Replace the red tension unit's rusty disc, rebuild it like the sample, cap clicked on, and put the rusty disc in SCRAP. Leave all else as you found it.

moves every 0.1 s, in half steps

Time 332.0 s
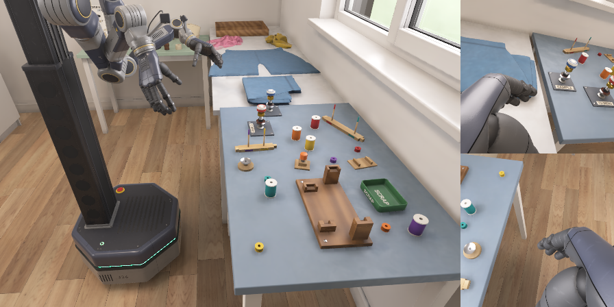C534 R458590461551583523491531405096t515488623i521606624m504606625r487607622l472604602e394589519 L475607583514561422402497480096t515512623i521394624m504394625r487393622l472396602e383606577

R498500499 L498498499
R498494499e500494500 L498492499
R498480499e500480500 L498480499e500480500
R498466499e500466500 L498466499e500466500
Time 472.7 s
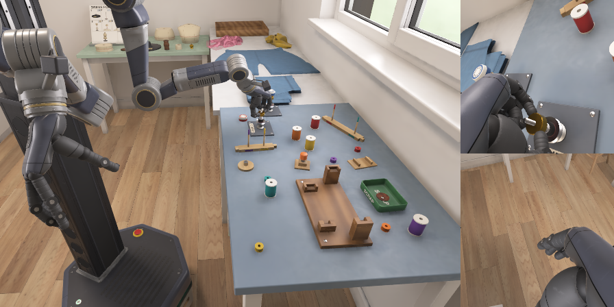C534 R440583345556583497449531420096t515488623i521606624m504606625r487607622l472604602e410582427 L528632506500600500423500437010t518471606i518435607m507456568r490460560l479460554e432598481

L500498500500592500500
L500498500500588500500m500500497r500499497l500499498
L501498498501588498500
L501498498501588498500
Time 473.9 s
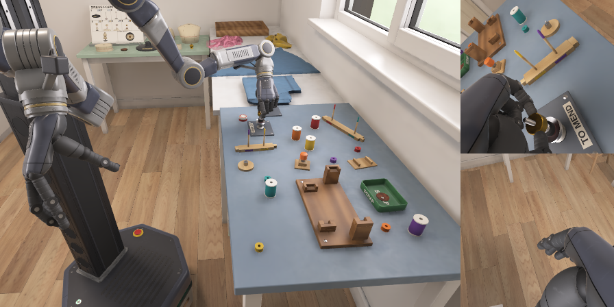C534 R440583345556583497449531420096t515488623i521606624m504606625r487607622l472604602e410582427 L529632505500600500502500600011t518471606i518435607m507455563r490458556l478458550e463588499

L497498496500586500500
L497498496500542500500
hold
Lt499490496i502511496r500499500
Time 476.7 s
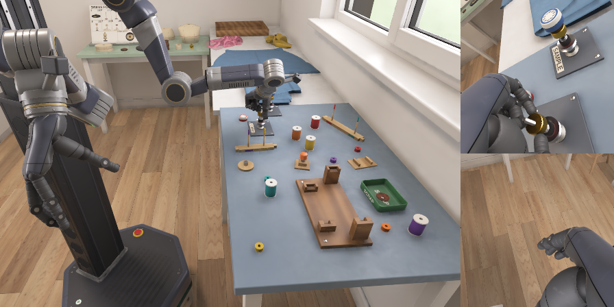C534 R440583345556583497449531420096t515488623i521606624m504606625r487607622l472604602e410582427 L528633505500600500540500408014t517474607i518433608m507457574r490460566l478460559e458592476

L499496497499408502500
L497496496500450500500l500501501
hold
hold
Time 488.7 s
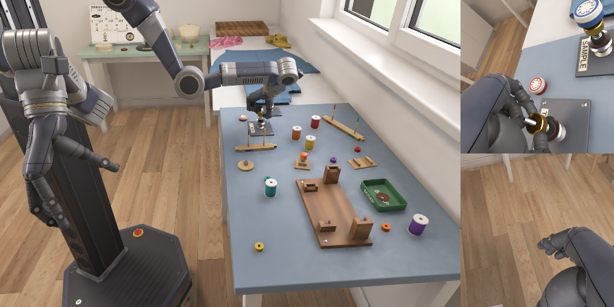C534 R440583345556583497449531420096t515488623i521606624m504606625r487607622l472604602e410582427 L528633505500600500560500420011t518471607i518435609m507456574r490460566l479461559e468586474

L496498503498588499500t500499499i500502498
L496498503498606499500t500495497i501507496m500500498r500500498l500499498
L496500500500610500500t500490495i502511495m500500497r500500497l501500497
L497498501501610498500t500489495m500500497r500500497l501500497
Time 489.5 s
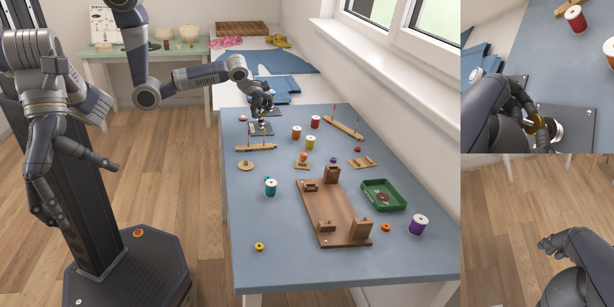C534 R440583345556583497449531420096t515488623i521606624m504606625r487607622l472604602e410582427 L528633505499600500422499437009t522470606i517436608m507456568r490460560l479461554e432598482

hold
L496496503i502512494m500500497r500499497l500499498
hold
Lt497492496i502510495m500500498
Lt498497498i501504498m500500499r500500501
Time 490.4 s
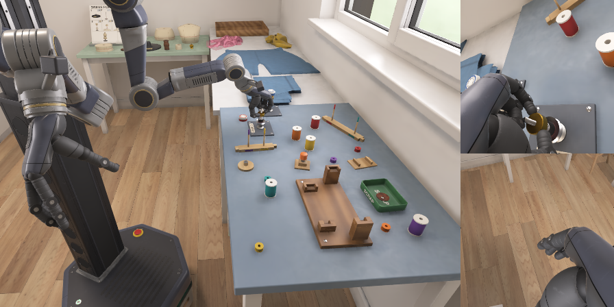C534 R440583345556583497449531420096t515488623i521606624m504606625r487607622l472604602e410582427 L528632506500600501419501442013t522473606i517433608m507456566r490460558l478461553e430598482

L495472504t497510501i499490499m500500503r500500502l501500502
L494466508t495509501m500501505
L492466507i499494500m500500506r500499504l500500504
L489474508496496498500t497502499r500500504
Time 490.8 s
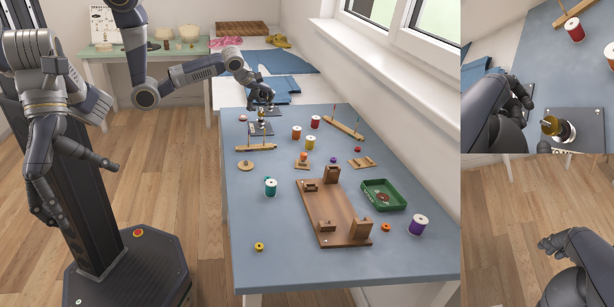C534 R440583345556583497449531420096t515488623i521606624m504606625r487607622l472604602e410582427 L527625507501600500419501441027t517482607i516424607m507456572r491460562l479461556e430598482

L488486510493490496500m500500503r500500504l500500503
L480500517488484492500
L470508523486478488500r500500502l500500502
L463514528483474485500
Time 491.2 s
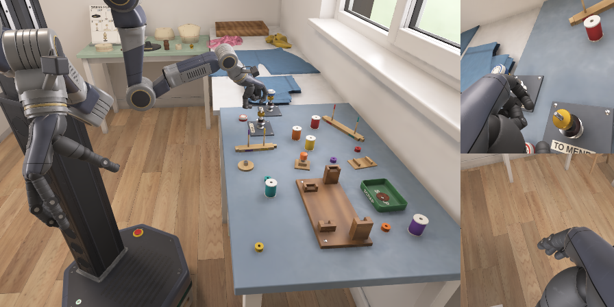C534 R440583345556583497449531420096t515488623i521606624m504606625r487607622l472604602e410582427 L522626511508599492428500431027t516482606i516424607m507457574r491460565l478461559e426599482

L460518534482470482500
L458522534483470480500
L458522534486470479500
L458524533486472479500
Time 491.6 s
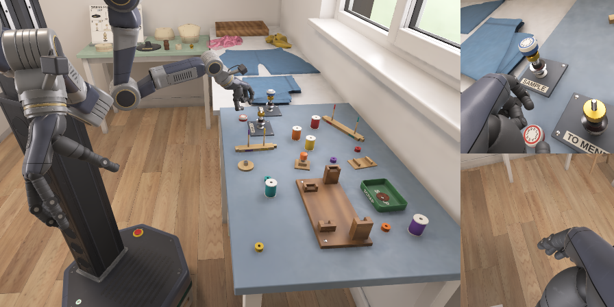C534 R440583345556583497449531420096t515488623i521606624m504606625r487607622l472604602e410582427 L514631519526595483446500416027t516482606i516424607m507457574r491460566l478461559e414597480

L458524533487472477500
L462526530489472478500
L466526527490472479500
L474522520493478483500
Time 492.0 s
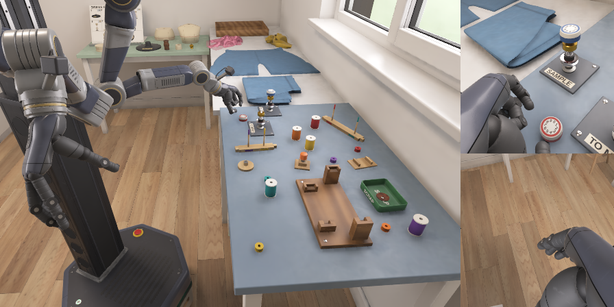C534 R440583345556583497449531420096t515488623i521606624m504606625r487607622l472604602e410582427 L507636525544588483464500407027t516482606i516424607m507457574r491460566l478461559e403594478

L483516511496484487500
L491508504
L495504502
hold
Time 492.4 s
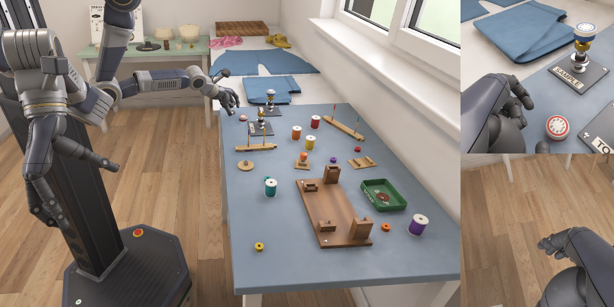C534 R440583345556583497449531420096t515488623i521606624m504606625r487607622l472604602e410582427 L506638526549586484469500405027t516482606i516424607m507457574r491460566l478461559e400593476

hold
L505506498t500499500i500502500
L513516496t500498500
L519526494t500495499i500505499m500500498r499500498l501500499
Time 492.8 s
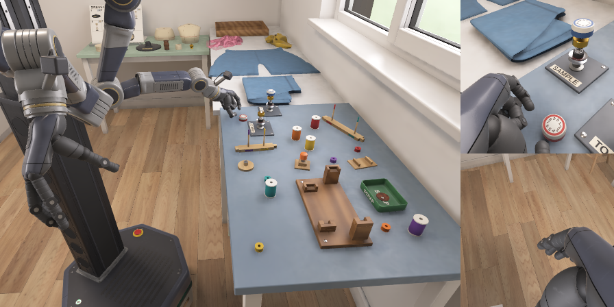C534 R440583345556583497449531420096t515488623i521606624m504606625r487607622l472604602e410582427 L508641526549586484469500405025t516481606i516425607m507457574r491460566l478461559e402594477

L522532493t500499500i500501500m499500500r499500500l501500500
L518530496i500499500m500500501r500500501
L511522497l500500501
L504512497
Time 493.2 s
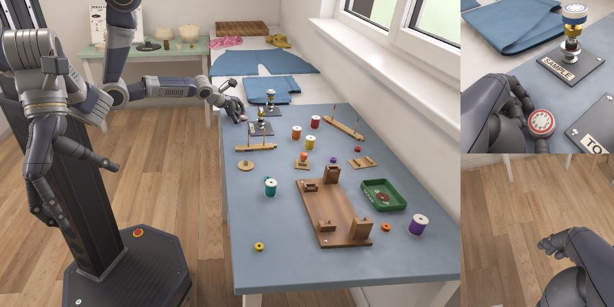C534 R440583345556583497449531420096t515488623i521606624m504606625r487607622l472604602e410582427 L512647525549586484469500405024t516480606i516425607m506457574r490460566l479461559e406595477

hold
hold
hold
Lt500496500i500505500
hold
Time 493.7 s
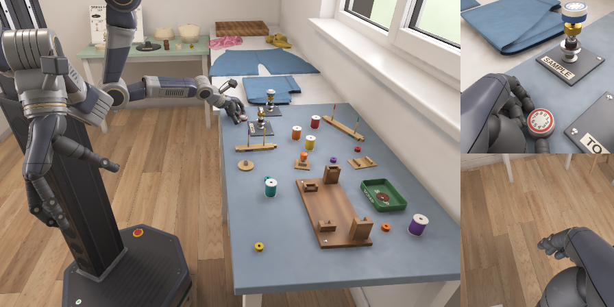C534 R440583345556583497449531420096t515488623i521606624m504606625r487607622l472604602e410582427 L512647525549586484469500405021t517479606i517428607m507457574r490460566l479461560e406595477

Li500505500
Li500505500
Lt500497500
Li501505500
Lt500499499i500502499m500500499
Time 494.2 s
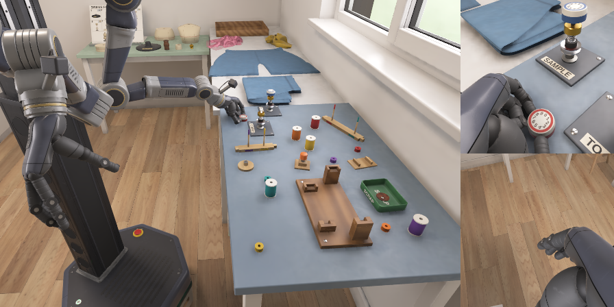C534 R440583345556583497449531420096t515488623i521606624m504606625r487607622l472604602e410582427 L512647525549586484469500405017t517476607i517433608m507457574r490460566l479461560e406595477

Lt500495498i501506497m500500497r500500497l500500498
Lt500493498i501507497l501500497
Lt500497499i501504498m500500497r500500497
L498494499m500500497r500500497l501499497
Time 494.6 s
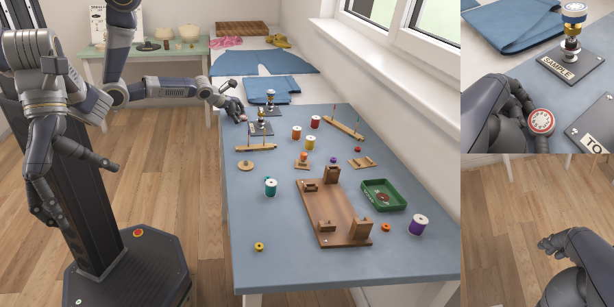C534 R440583345556583497449531420096t515488623i521606624m504606625r487607622l472604602e410582427 L512647525549586484469500405016t517476607i517432608m507457571r490460563l479461557e406595477

L498486499m500500497r500500497
L501470494m500500497r500500497l500500498
L505456487m500500497r500500497l500500498
L515440472
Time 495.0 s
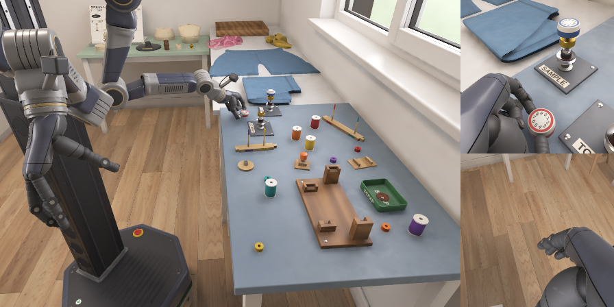C534 R440583345556583497449531420096t515488623i521606624m504606625r487607622l472604602e410582427 L513640523549586484469500405016t517476607i517432608m507456567r491460559l479460554e405595478

L525430452m500500497r500499497l500499498
L529428443
L527438447
L523456456t500496498i501506498m500499498r499499499l500499499
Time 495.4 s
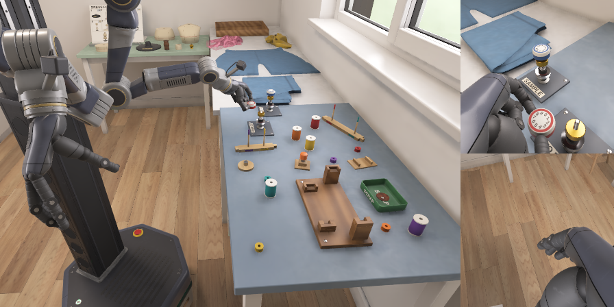C534 R440583345556583497449531420096t515488623i521606624m504606625r487607622l472604602e410582427 L519626511549586484469500405016t517476607i517432608m507456564r491459557l479459552e408596480

L516476470t500495498i501507498
L506490483500500500500t500497498i501505498r499499499l500499499
L501496494m500499499r500498499
hold
hold
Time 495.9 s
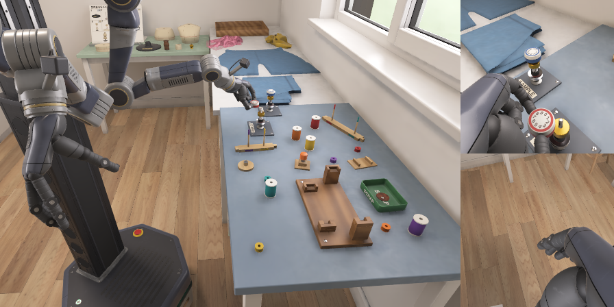C534 R440583345556583497449531420096t515488623i521606624m504606625r487607622l472604602e410582427 L521623508549586484469500405017t517475607i517432608m507455562r490457556l478458551e411597481

L524500492
L545502487
L532504490
L509504496
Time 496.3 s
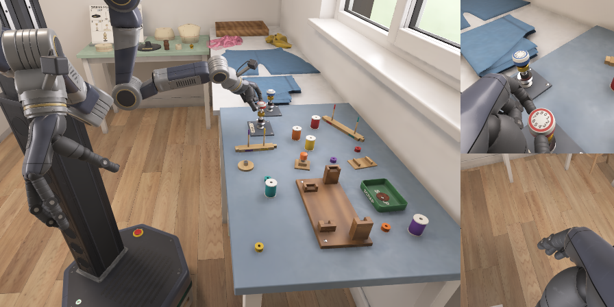C534 R440583345556583497449531420096t515488623i521606624m504606625r487607622l472604602e410582427 L527624506548586484469500405017t517475607i517432608m507455562r490457556l478458551e417598482

L498502499
L496504500
L497506501
L498506499
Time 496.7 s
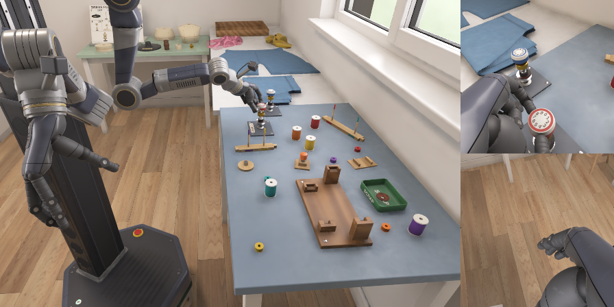C534 R440583345556583497449531420096t515488623i521606624m504606625r487607622l472604602e410582427 L527626506549586484469500405017t517475607i517432608m507455562r490457556l478458551e417598482

hold
hold
hold
L497502501
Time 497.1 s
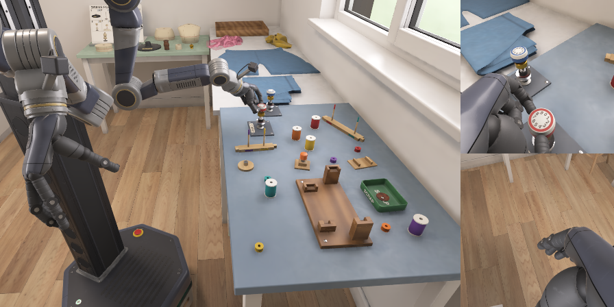C534 R440583345556583497449531420096t515488623i521606624m504606625r487607622l472604602e410582427 L527626506549586484469500405017t517475607i517432608m507455562r490457556l478458551e416598482

L497506501
hold
L498502499
Lt499496498i501507497
Lt499495498i501508497
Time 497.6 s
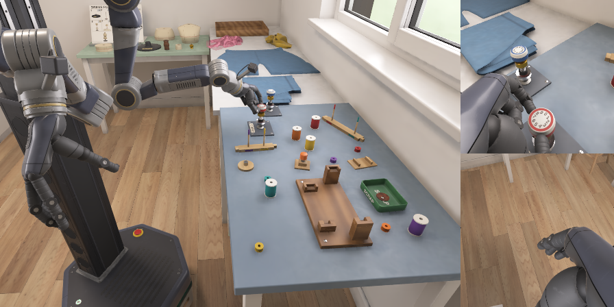C534 R440583345556583497449531420096t515488623i521606624m504606625r487607622l472604602e410582427 L527627506549586484469500405017t518475606i517432607m507455562r490457556l478458551e416598482

Li501506498
Lt500499499i501502499
L498500499t500501500i500499500
L497492501t500503500i500498500
L497482501i500497500
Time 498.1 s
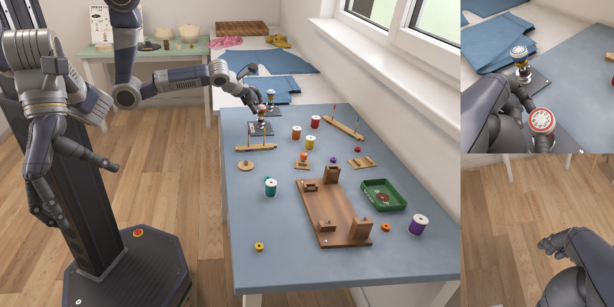C534 R440583345556583497449531420096t515488623i521606624m504606625r487607622l472604602e410582427 L527626506548586484469500405019t518477606i518431607m507455562r490457556l478458551e416598482

L504476502i500498500
L509480500i499499500m500501505r500502504l501502502
L507488499t499500500m500502507l500501503
L501496498m500501508r500502507l500502506
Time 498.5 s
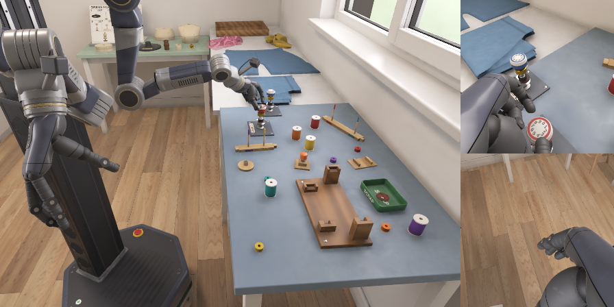C534 R440583345556583497449531420096t515488623i521606624m504606625r487607622l472604602e410582427 L529623506549586484469500405021t517478606i517429607m507456567r490459559l478460553e419598482

Lm500500506r500500504l500501504
Lm500500504r500500502l500500502
Lr500500502l501500502
Lt500497500i500503500m500500502r500501503l501501503
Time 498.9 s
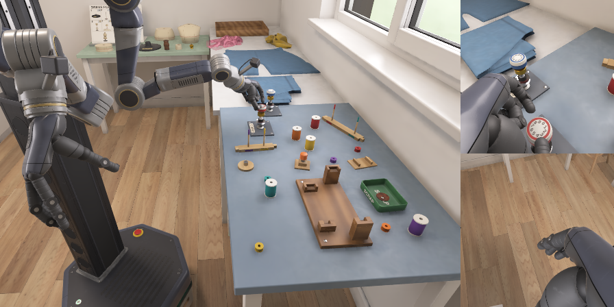C534 R440583345556583497449531420096t515488623i521606624m504606625r487607622l472604602e410582427 L529623506549586484469500405020t517478606i517429607m507456573r490459563l478460557e419598482

L498498499t501495500i501505500
L498498499500498500500r500500502
Lt500497500i500505500
Lt500498500i500505500
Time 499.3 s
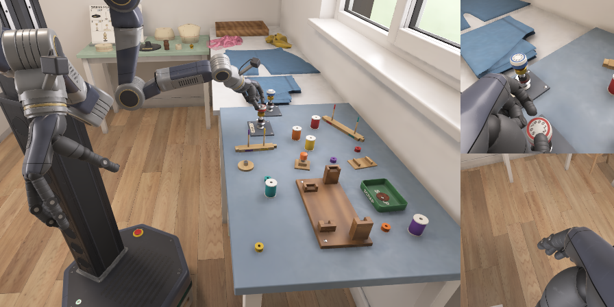C534 R440583345556583497449531420096t515488623i521606624m504606625r487607622l472604602e410582427 L529623506549586485470500405013t517473606i518434607m507456574r490460566l479461560e419598482

Lt500498500i500505500
L497498501500498500500t500497500i500505500
L497504501t500497500i500505500
L498508499t500496500i500505500
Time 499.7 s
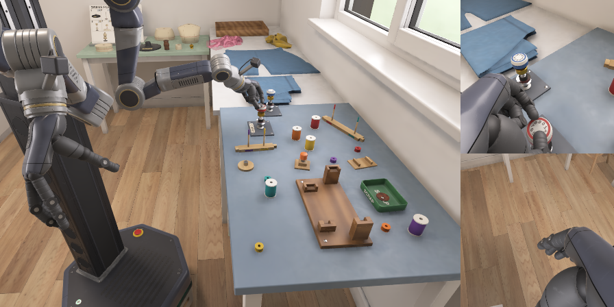C534 R440583345556583497449531420096t515488623i521606624m504606625r487607622l472604602e410582427 L529623506549586485471500404006t518470606i518440608m507456574r490460566l479461560e419598482

L498512499500502500500t500496500i501505500
L500518500i501504500
L498522499t499497501i500504501
L498526499t499497501i500503501
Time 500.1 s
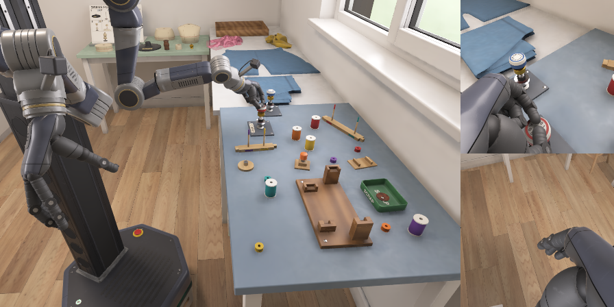C534 R440583345556583497449531420096t515488623i521606624m504606625r487607622l472604602e410582427 L529623506550585485470501405000t519466605i519446607m507456574r490460566l479461560e419598482

L498530499i500503501
L498536499t498496501
Lt498496501
hold
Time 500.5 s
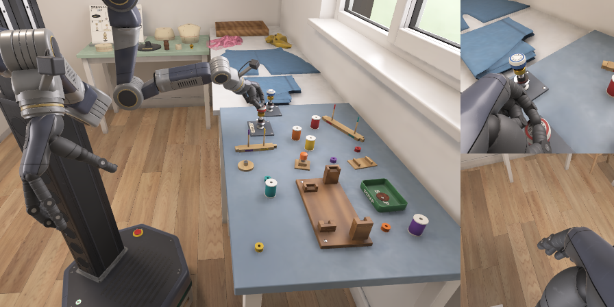C534 R439583345556583497449532420096t515488623i521606624m504606625r487607622l472604602e410582427 L529623506551585485470501405000t520463605i519448607m507456574r490460566l479461560e419598482

L498526499
L496516500t498497501
L496504500t498497501i500499501
L496496500t498496500
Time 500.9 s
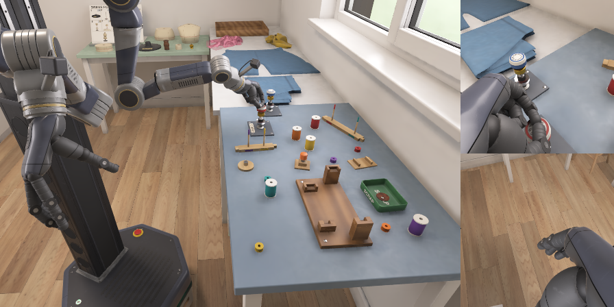C534 R440583345556583497449531420096t515488623i521606624m504606625r487607622l472604602e410582427 L529623506549586485470500405000t519461606i519448607m507456574r490460566l479461560e419598482

L496494500499502502500t498498500
L496494500t499497498i500504498m500500499r500500499l500499499
Lt500494495i501509495m500500497r500500497l500500498
Lt501490494i502511494l501500497
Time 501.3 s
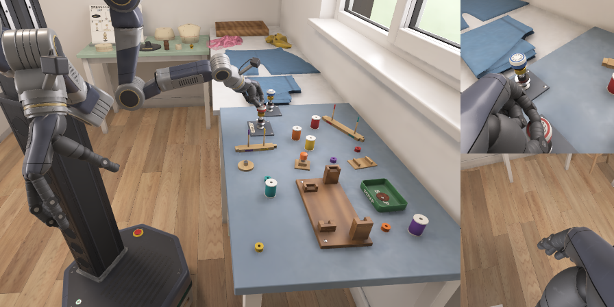C534 R440583345556583497449531420096t515488623i521606624m504606625r487607622l472604602e410582427 L529623506548586484469500405000t518459606i519448607m507456573r490460565l479461559e419598482

Lt501491494m500500498l501500498
Lt501496497i501503497
L498498499501498498500t500507501i499490500m500500501r500500501l500500501
Lt499516500i497481501m499500502r500500502l500500502
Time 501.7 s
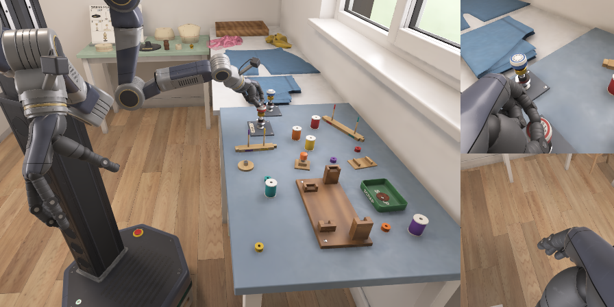C534 R440583345556583497449531420096t515488623i521606624m504606625r487607622l472604602e410582427 L529622506549586485470500405000t518462606i519444606m507456572r490460564l479461557e419598482

Lt498517502i497481501
L497500501t499512502m500500502r500500502l500500502
L497500501500498500500t500505500
L493500501500500500500i500499500
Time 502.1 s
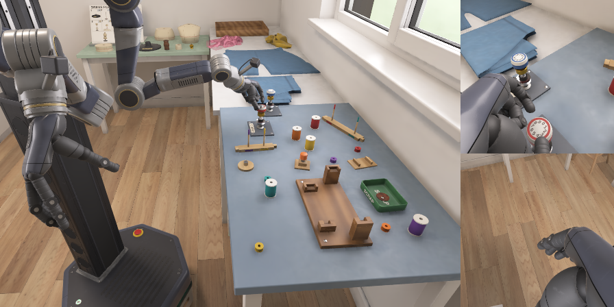C534 R440583345556583497449531420096t515488623i521606624m504606625r487607622l472604602e410582427 L529623506549586485470500405020t517477607i517428607m506456574r490460566l479461560e419598482

L487502500t500501499
L486508502500502500500
L493516501
L498520499
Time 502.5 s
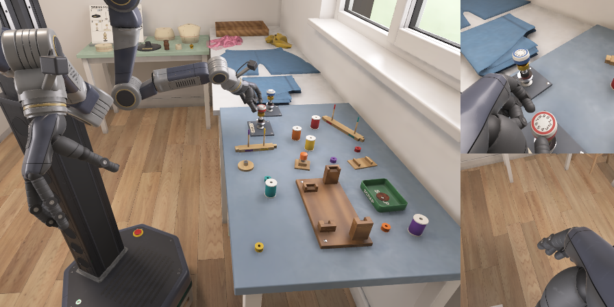C534 R440583345556583497449531420096t515488623i521606624m504606625r487607622l472604602e410582427 L527625506549586484469500405020t517478606i517428607m506456574r490460566l479461560e416598482

L498520499
hold
hold
L498498499
L498500499
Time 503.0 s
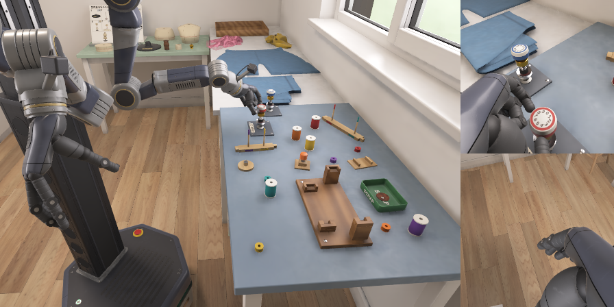C534 R440583345556583497449531420096t515488623i521606624m504606625r487607622l472604602e410582427 L527627506549586484469500405020t517478606i517428607m506456574r490460566l479461560e416598482

Lt500497500i500503500
Lt500495500i500505500
hold
Li501505500
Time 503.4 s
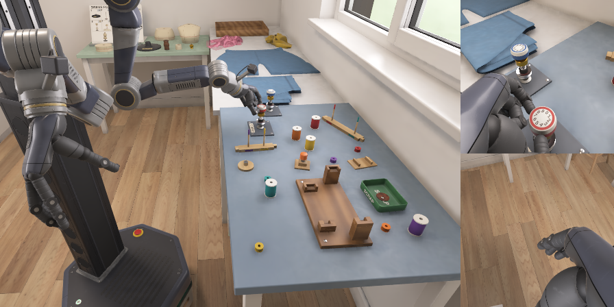C534 R440583345556583497449531420096t515488623i521606624m504606625r487607622l472604602e410582427 L527628506549586484469500405016t517475607i517432608m506456574r490460566l479461560e416598482

Lt500501500i500501500
Lt500500499i500502499m500500498r500500498l500500498
Lt500498499i500503499m500500497r500500497
L498496499m500500497l501500497
L498492499m500500497r500500497
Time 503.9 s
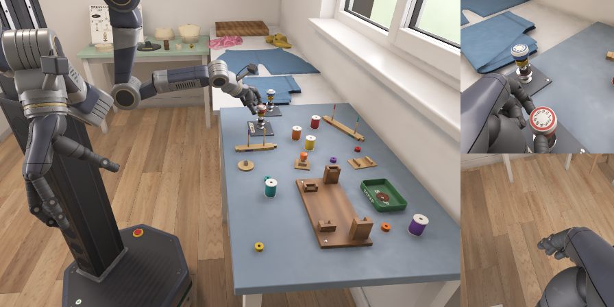C534 R440583345556583497449531420096t515488623i521606624m504606625r487607622l472604602e410582427 L527627506549586484469500405015t517475607i517433608m506456571r490460563l479461557e416598482

L498490499m500500497l500499498
L498490499t501498499r499499498
L498492499l500499499
hold
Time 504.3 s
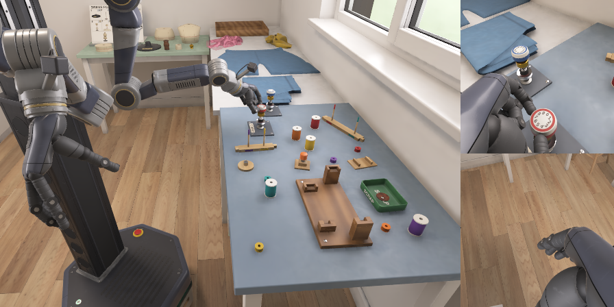C534 R440583345556583497449531420096t515488623i521606624m504606625r487607622l472604602e410582427 L527626506549586484469500405015t516475607i517432608m506456568r490459561l479460555e416598482

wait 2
Lt500499499i500502499
Lt500499500i500501500
L497498501500498500500t500502500i500499500
L497496501t500503500i500497500
L490486502t500505501i500496500
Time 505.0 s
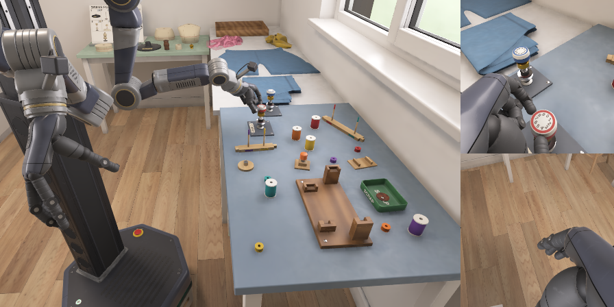C534 R440583345556583497449531420096t515488623i521606624m504606625r487607622l472604602e410582427 L527625506549586485470500405019t516477607i517430608m506456568r490459561l479460555e416598482

L480474503t499508500i499491499m500500502r500500502l500500501
L474464507t499507501i498491500m500500504l500500502
L473458509497500496500t500504500i499494500m500500504r500501503
L470448509497500489500m500500503r500501503l500500502
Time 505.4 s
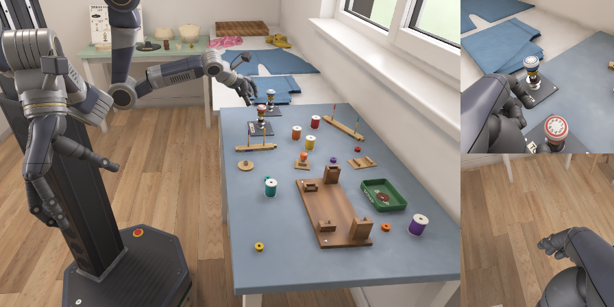C534 R440583345556583497449531420096t515488623i521606624m504606625r487607622l472604602e410582427 L522617508551585484470500405030t515484608i516421608m506456572r490460564l478460557e413597481

L462442512497500485500m500500502r500500502
L452444516496502482500r500500502
L446452517494502481500
L457470514494500486500l501501501e448480478
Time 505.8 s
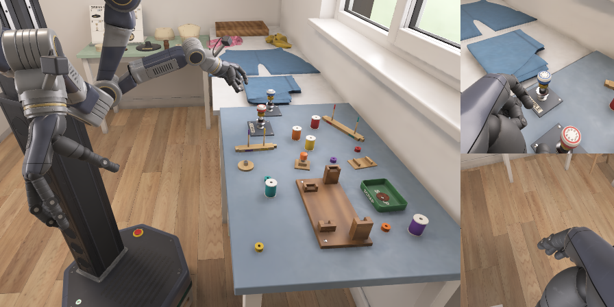C534 R440583345556583497449531420096t515488623i521606624m504606625r487607622l472604602e410582427 L512606511561577480469500405030t516484607i516421608m506456574r490460566l478460558e401594478

L471490508497500489500e465484480
L487500503e480492490
hold
hold
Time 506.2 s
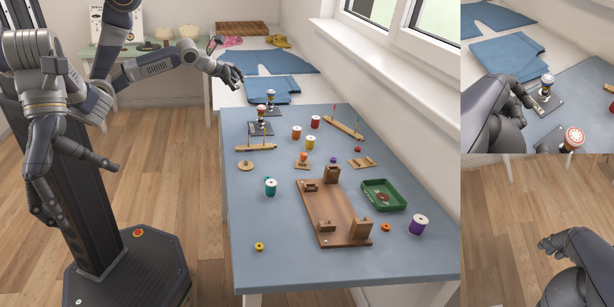C534 R440583345556583497449531420096t515488623i521606624m504606625r487607622l472604602e410582427 L510605511564574480469500405030t516484607i516421608m506456574r490460566l479461559e396592476

hold
hold
hold
hold
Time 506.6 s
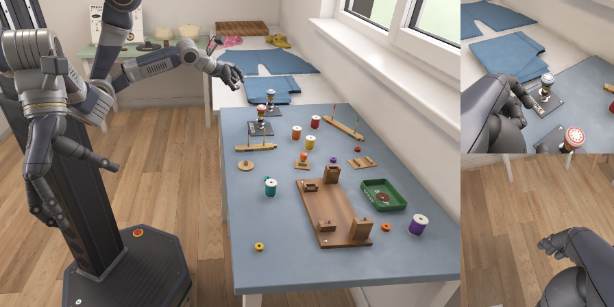C534 R440583345556583497449531420096t515488623i521606624m504606625r487607622l472604602e410582427 L510605511564574480469500405030t516484607i516421608m506456574r490460566l479461559e396592476

hold
L497498501
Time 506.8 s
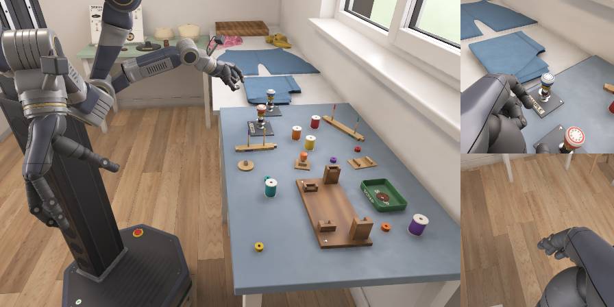C534 R440583345556583497449531420096t515488623i521606624m504606625r487607622l472604602e410582427 L510605511563575480469500405030t516484607i516421608m506456574r490460566l479461559e396592476

done
